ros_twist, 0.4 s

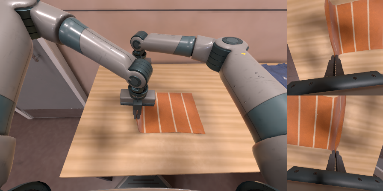R 656 39 929, 0 8 -100, -2 100 8, 4. L 411 35 946, 0 7 -100, 1 -100 -7, 3. Base. Head 0 50. Camera 134 5 1433, 64 0 -77, 0 -100 0

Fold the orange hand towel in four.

right_twist: {linear: {x: 0.000, y: -0.004, z: 0.000}, angular: {x: 0.00, y: 0.00, z: 0.00}}
right_gripper: {position: 0.000}
left_twist: {linear: {x: 0.000, y: -0.004, z: 0.000}, angular: {x: 0.00, y: 0.00, z: 0.00}}
left_gripper: {position: 0.006}
cmd_vel: {linear: {x: 0.003, y: -0.179}, angular: {z: 0.000}}
head: {pan: 0.00, tilt: 0.00}
